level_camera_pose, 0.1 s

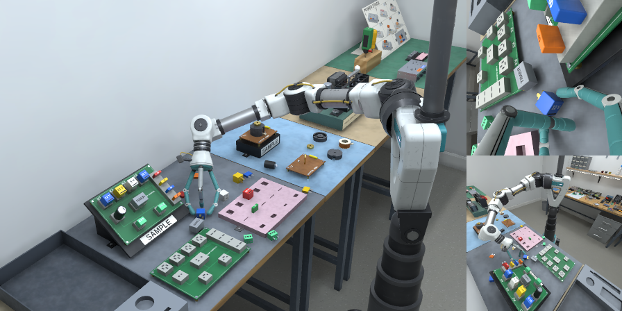R -128 1091 1453, -2 71 -71, 1 71 71, 53, tips 0 41 169, 25 14 200, -25 14 199. Base. Camera 1118, -1 52 86, 100 2 0
R468773613498571429501571571053t500500500i500500500m500500500 B500500500

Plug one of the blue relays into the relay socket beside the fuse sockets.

Ri501501500
